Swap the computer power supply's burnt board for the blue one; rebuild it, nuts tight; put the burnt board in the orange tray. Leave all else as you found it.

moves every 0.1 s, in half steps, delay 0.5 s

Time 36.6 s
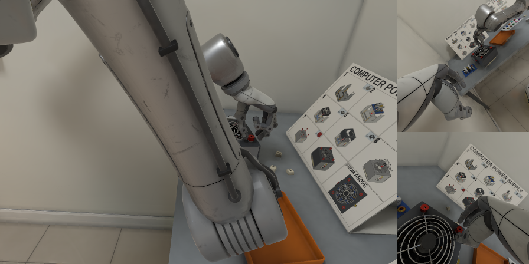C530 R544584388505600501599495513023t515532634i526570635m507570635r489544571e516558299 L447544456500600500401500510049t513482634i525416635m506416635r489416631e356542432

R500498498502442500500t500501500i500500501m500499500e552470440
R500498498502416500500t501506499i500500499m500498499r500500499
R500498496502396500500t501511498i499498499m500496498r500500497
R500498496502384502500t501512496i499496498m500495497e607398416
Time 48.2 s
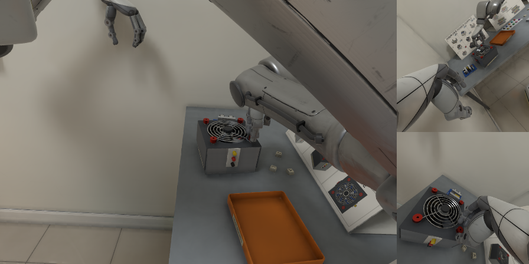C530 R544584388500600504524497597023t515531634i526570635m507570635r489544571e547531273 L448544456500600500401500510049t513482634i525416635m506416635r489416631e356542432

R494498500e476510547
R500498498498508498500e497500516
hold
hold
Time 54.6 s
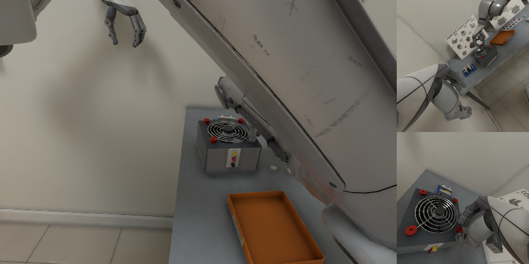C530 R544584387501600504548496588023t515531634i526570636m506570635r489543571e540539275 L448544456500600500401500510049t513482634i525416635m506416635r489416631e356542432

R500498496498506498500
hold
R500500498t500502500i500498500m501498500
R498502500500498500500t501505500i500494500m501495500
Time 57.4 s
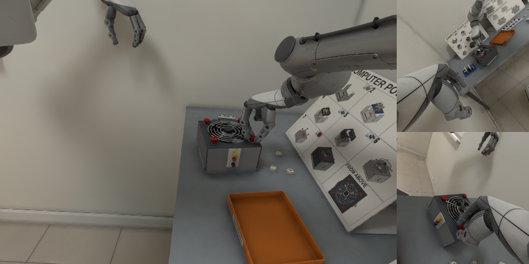C530 R545585387498600503428496569009t517538633i526562635m506564635r489546560e568497291 L447544456500600500401500510049t513482634i525416635m506416635r489416631e356542433

R496496502496384498500t498509497e468498611
R494496502498384498500t498509497
R494496500498392498500t498509497
R496496500498412498500t498509497m501497499
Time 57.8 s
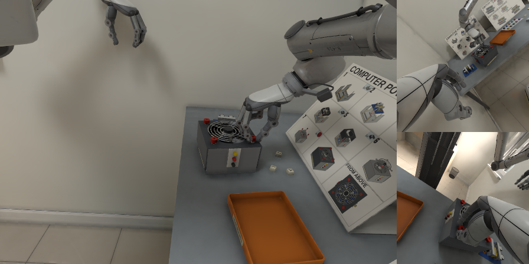C530 R545585387495600502400495500010t516537634i526562635m506563634r489547560e566501311 L448544456500600500401500510049t513482634i525416635m506416635r489416631e356542432

R496496500498442498500t498509497e486490537
R496498500498472498500t498509497
R498498498t497508497
Rt497508497
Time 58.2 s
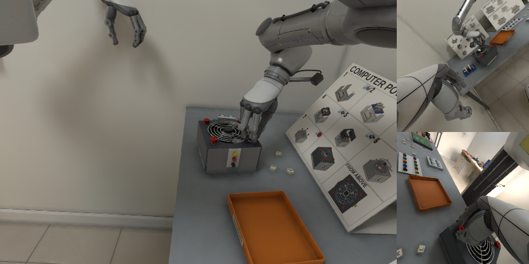C530 R545585387496600498440496420010t516537634i526561635m506563634r489547560e559500333 L448544456500600500401500510049t513482634i525416635m506416635r489416631e356542432

Rt497508497
R498496498500506500500t498505499i499498499m500498499
R498492498500522500500t500501500i500499500m500499500
R498492498500546500500t500499500i500501500m500501500
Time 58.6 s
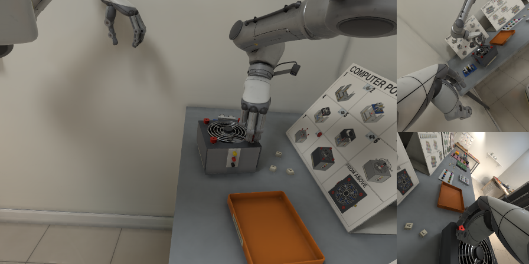C530 R544585387498600496470496405010t516537634i526562635m507564635r489547560e558499338 L447544456500600500401500510049t513482634i525416635m506416635r489416631e356542432

R500496496500574500500
R500498496502594500500t500499500i500501500m500501500
R502498496502600502500t500499500i500502500m500501500e521508437
R502500496502602502500t499497500i500504500m500504500
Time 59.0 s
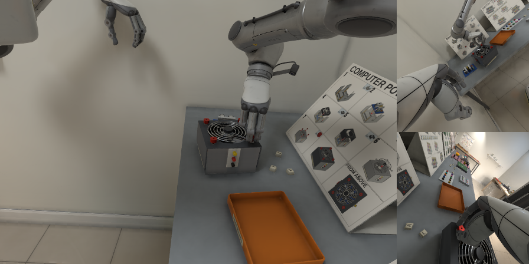C530 R545584387499600495469495405010t516537633i526562635m507564635r489547560e558499338 L447544456500600500401500510049t513482634i525416635m506416635r489416631e356542432

R500500496502602502500e523500417
R498498496502602502500i500504500r500499502
R500496496502602500500i500503500m500502500r500499505
R500498496502604500500i500503500r500499506
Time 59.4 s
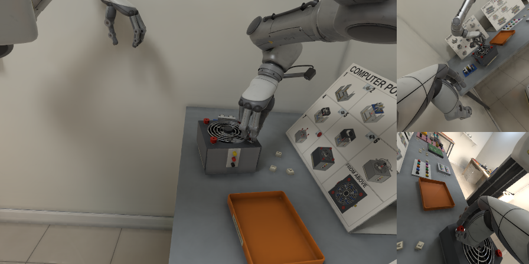C530 R544584387497600497429496430013t516535634i526563635m507565635r489547560e561500331 L447544456500600500401500510049t513482634i525416635m506416635r489416631e356542432

R500500496502604500500r500499506e510484404
R500500496504600500500r500499505
R500498496504592500500r500498504
R494498498504584500500r500499503e487524427
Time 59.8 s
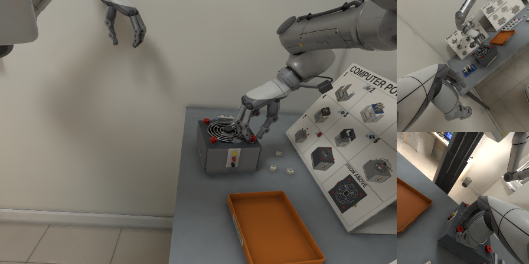C530 R544584387496600499400496495020t516532634i526567635m507569635r489546561e566500313 L448544456500600500401500510049t513482634i525416635m506416635r489416631e356542432

R492498500504580500500e467572421
R492498498504582500500e447608422
R494498498504590498500
R496500500504596496500
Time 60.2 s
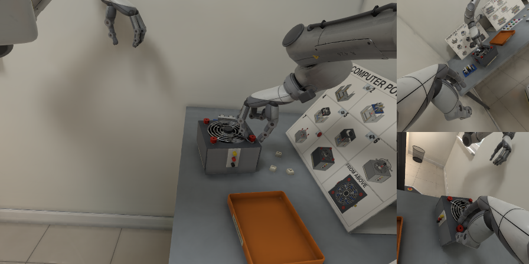C530 R545584387497600501423497564022t516532634i526570635m507570635r489545568e568497294 L448544456500600500401500510049t513482634i525416635m506416635r489416631e356542432

R498500500504602496500
R498500500502604496500
R498500498500582496500
R498498498500544496500
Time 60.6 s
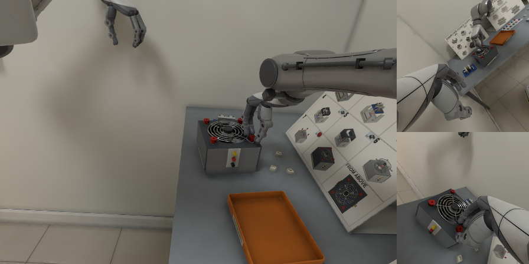C530 R544584387498600502472497596022t516532634i526570635m507570635r489544571e562508279 L448544456500600500401500510049t513482634i525416635m506416635r489416631e356542432

hold
hold
R498500498
R498500500500498498500t500501500i500498500m500497500
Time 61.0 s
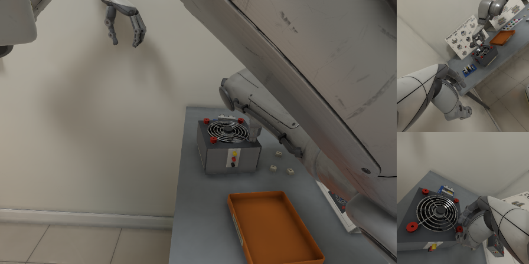C530 R545584387500600504542496591022t516532634i526570635m507570635r489544571e544535274 L448544456500600500401500510049t513482634i525416635m506416635r489416631e356542432

R498504500500496498500t500503500i500496500m500495500
R498504500500494500500
R498502498500494500500t500503501i500496500m500495500
R500500498500494500500t500500501i500496500m500495500
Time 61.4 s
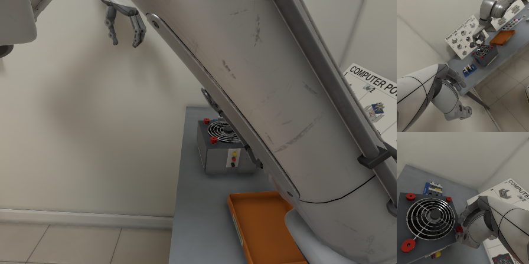C530 R545584387502600504558496581022t516532634i526570635m507570635r489544571e538542276 L448544456500600500401500510049t513482634i525416635m506416635r489416631e356542432

R500498498500490500500t500498500i500496500m500495500
R500498498500474500500i500496500
R500498498500452500500t501506499i499500500m499499499
R500500498500432500500t501511498i499499499m499498498r500500498e571414485
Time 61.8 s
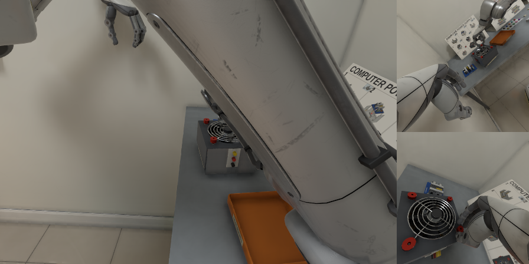C530 R544585387503600504556495583017t516534634i526567635m507566635r489544571e538542276 L447544456500600500401500510049t513482634i525416635m506416635r489416631e356542432

R498498498500414502500t501515496i499497498m499495497r500500497
R498498498500406502500t501516495i499495498m500494497r500500497
R500498500502408504500t501515495i499495498m500493497r500500497
R500496500500414504500t501514496r500500497
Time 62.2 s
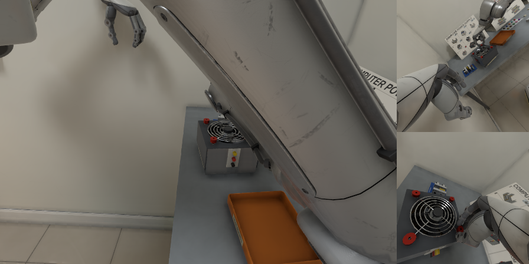C530 R544585387503600504548495588014t516532634i526562635m507562636r489544571e541539275 L447544456500600500401500510049t513482634i525416635m506416635r489416631e356542432

R502496498500420502500t500514496i499493498m500496498r500500497e553388582
R500496498500422500500t500514496m500497499r500500497
R496496498500426502500t500513496i499492498m500499500r500501497
R496496500500432502500t500512496i498488496r500501497
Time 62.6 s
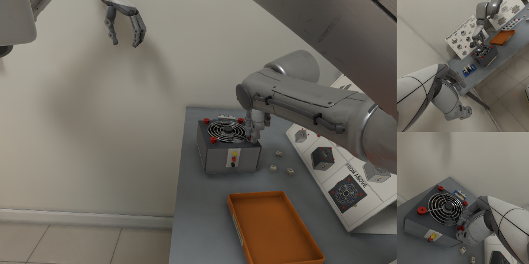C530 R544585387501600504492496600009t516536634i525562634m506561634r489544568e557518275 L448544456500600500401500510049t513482634i525416635m506416635r489416631e356542432

R494494500498452504500t500513496i498487496m500498500r500501497
R496492498498478502500t499512496r500501498
R496490498t499512496
R496488498t499513496i497486495r500502499
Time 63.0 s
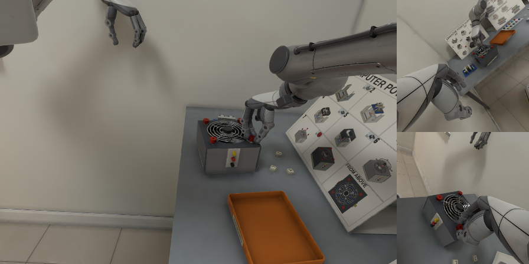C530 R545585387499600504438496579008t517538634i526565635m506558633r489544565e568495289 L448544456500600500401500510049t513482634i525416635m506416635r489416631e356542432

R496484498t499514496
R498480498t499514496
R500480498t499514496
R500474500t499514495
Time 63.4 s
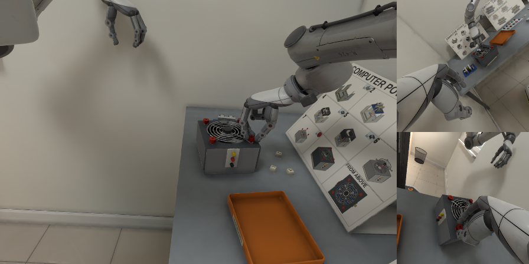C530 R545585387496600503416495554007t517538634i526565636m506556633r489545561e568496297 L448544456500600500401500510049t513482634i525416635m506416635r489416631e356542432

R500478500t499514495m500501500
R498486498t498514495
Rt498514495
R498496498t498513496m500500501
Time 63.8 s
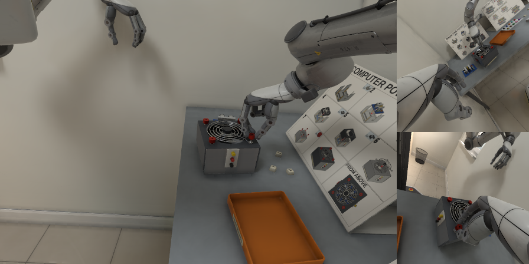C530 R544582387496600503416495554006t517538634i526565636m506556634r489547560e569494296 L447544456500600500401500510049t513482634i525416635m506416635r489416631e356542432

Rt498513496
Rt498513495
Rt498514495i497486495
Rt498514495
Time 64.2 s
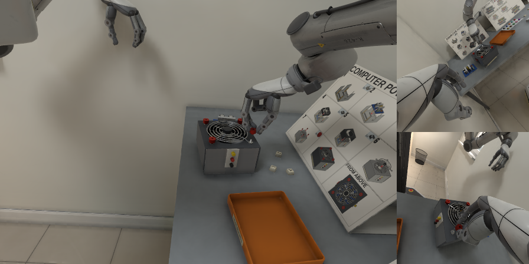C530 R544578387496600503416495554007t517538634i526565636m506557634r489547560e569493296 L448544456500600500401500510049t513482634i525416635m506416635r489416631e356542432

Rt497514496
Rt497514495i498486495
Rt497514495m500501500
Rt497514495
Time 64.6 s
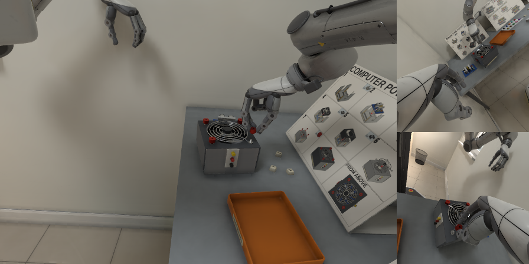C530 R544578387496600503416495554007t517538634i526565636m506557634r489547560e569493296 L448544456500600500401500510049t513482634i525416635m506416635r489416631e356542432

Rt498513496i498488496m500496498
Rt498513496
Rt498513496i497488496m500496498
Rt497514495i497487495m500500499
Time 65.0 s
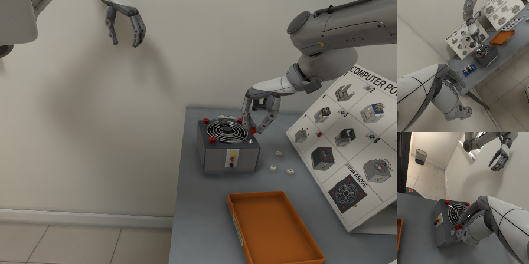C530 R544578387496600503416495554007t517538634i526565636m506557634r489547560e569493296 L448544456500600500401500510049t513482634i525416635m506416635r489416631e356542432

Rt497514495i497486495m500501500
Rt497514496i497486495
R512498490500502500500t497513495
R531500479500506500500t497513495
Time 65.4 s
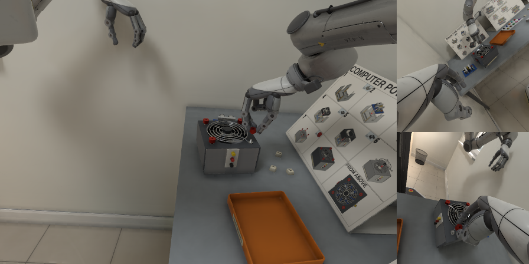C530 R544578387496600503416495554006t517538634i527565636m506555633r489547560e569493296 L448544456500600500401500510049t513482634i525416635m506416635r489416631e356542432

R556502462500514500500t497514495
R578504449500520500500t497514496e500486456
R588512444500524500500t497513496e498488454
R588524444500526500500t497514496e496500462
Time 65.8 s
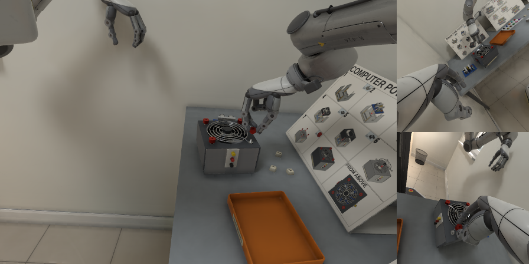C530 R544578387496600503416495554005t517539634i527565636m506555633r489547560e569493296 L448544456500600500401500510049t513482634i525416635m506416635r489416631e356542432

R566554457500528500500t497514495m500501501
R537582475500526498500t497514495
R512592490500522498500t497514495
R500582498500518498500t497513495
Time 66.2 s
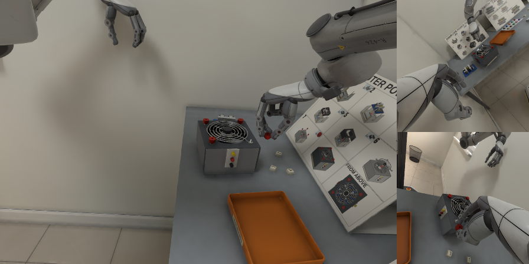C530 R558579379496600503422495563006t517538634i527565636m506555633r489547560e569490286 L448544456500600500401500510049t513482634i525416635m506416635r489416631e356542432

R496564500500514498500t497513496e491536516
R496546500500510498500t496513496
R496530500t496513496
R496524498t496514495
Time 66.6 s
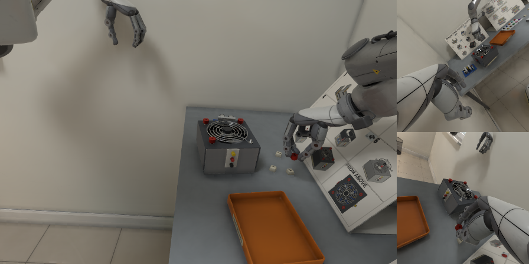C530 R570592371497600504435495576006t517539634i527565636m506556634r489547560e567498283 L448544456500600500401500510049t513482634i525416635m506416635r489416631e356542432

R496514500t496514495
Rt496514495
R498498500t496514495
Rt496514496i497486495
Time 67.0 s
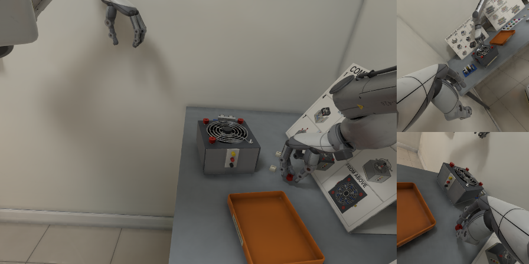C530 R570605371497600504443495582006t517538634i527565636m506556634r489547560e565504285 L448544456500600500401500510049t513482634i525416635m506416635r489416631e356542432

Rt496513496
Rt496513495
Rt496514495
R498498500t496514495
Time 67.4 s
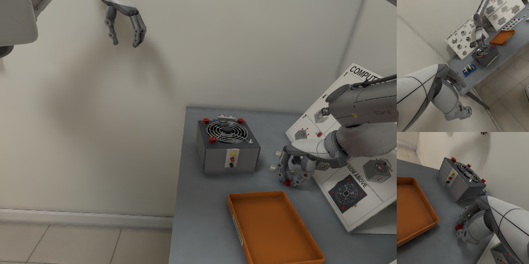C530 R570607371497600504443495582006t517538634i527565636m506556634r489547560e564505285 L448544456500600500401500510049t513482634i525416635m506416635r489416631e356542432

Rt496514495
Rt496514495
Rt496514495
Rt496514496
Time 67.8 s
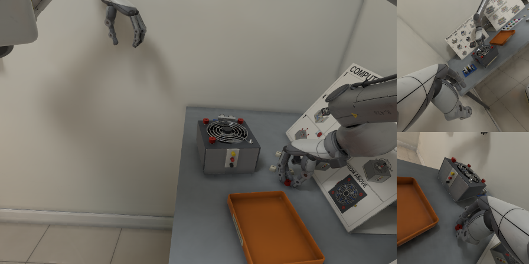C530 R570607371497600504443495582006t517538634i527564636m506556634r489547560e564505285 L448544456500600500401500510049t513482634i525416635m506416635r489416631e356542432

Rt497509497i498491497
Rt499502499i499498499
Rt500500499i500501500
Rt500499500m500501500
Ri500501500m500502500
Rt500499500
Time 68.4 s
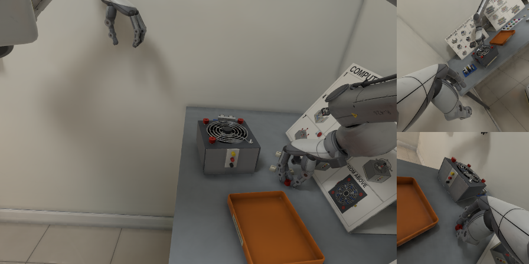C530 R570607372498600504443495582006t517538634i527564636m506556634r489547560e564505285 L448544456500600500401500510049t513482634i525416635m506416635r489416631e356542432

Rt499497500i500504500m500504500
Rt499493500i499506500m500511501r500498504
Ri499505499m500512501r500497507
Rt499497500i499502499m500510501r500497507
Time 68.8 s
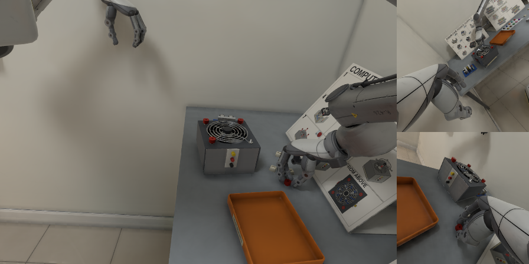C530 R570607372497600504443495582009t516536634i527566636m506556634r489547560e564505285 L448544456500600500401500510049t513482634i525416635m506416635r489416631e356542432

Rr500499506
Ri500499500r500500504
R498494500r500500503
R496482500500502500500
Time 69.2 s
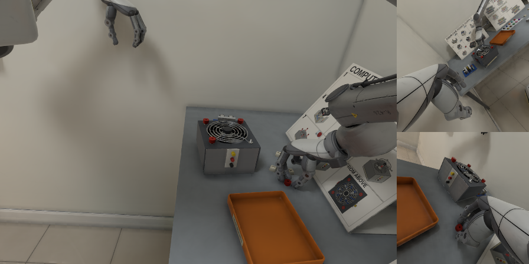C530 R570607372497600504443495582020t515532634i526571636m506564634r489546562e564505285 L448544456500600500401500510049t513482634i525416635m506416635r489416631e356542432

R498468500500508500500
R500458498500522500500
R498452498500532500500
R498450498500536500500
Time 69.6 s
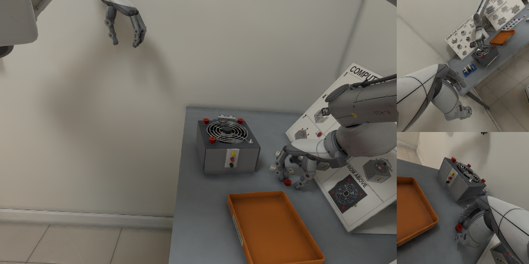C530 R570607372497600504443495582025t515530634i526572635m506571635r489544570e564505285 L448544456500600500401500510049t513482634i525416635m506416635r489416631e356542432

R500448498500538498500e513436484
R498448500500538500500e507448480
R492450502502538502500e494486460
R488456504502538502500e482526447
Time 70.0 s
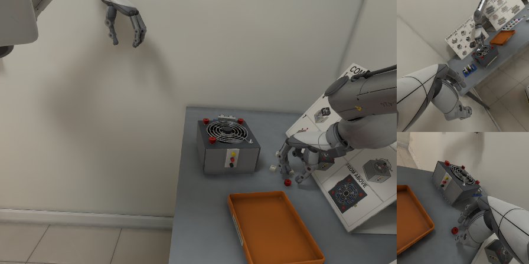C530 R570601372498600504452496587025t515530634i526571635m506571635r489544571e566501283 L448544456500600500401500510049t513482634i525416635m506416635r489416631e356542432

R488460504502538500500
R490464510502540498500
R487470516502540498500
R483476521500540500500
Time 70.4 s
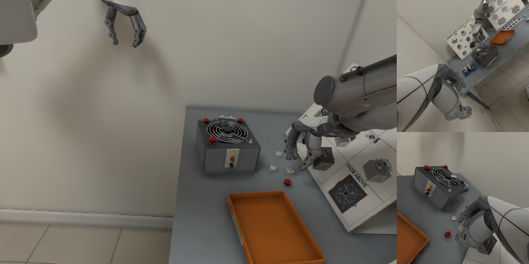C530 R570590372499600503477496597025t515530634i526571635m506571635r489544571e568488278 L448544456500600500401500510049t513482634i525416635m506416635r489416631e356542432

R481482525500540500500
R477488531500540498500
R473492535500540498500
R472496537500540498500
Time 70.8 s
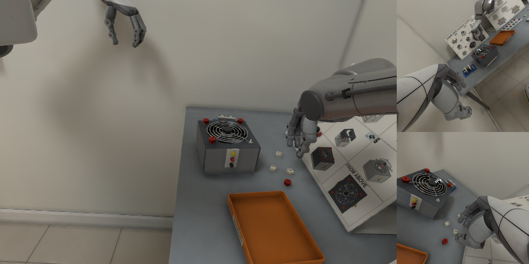C530 R568582374500600504507496600025t515530634i526571635m506571635r489544571e562498266 L448544456500600500401500510049t513482634i525416635m506416635r489416631e356542432

R470498539500538500500
R468498539500538500500
R470498539500540498500
R470498539498540498500e475558569
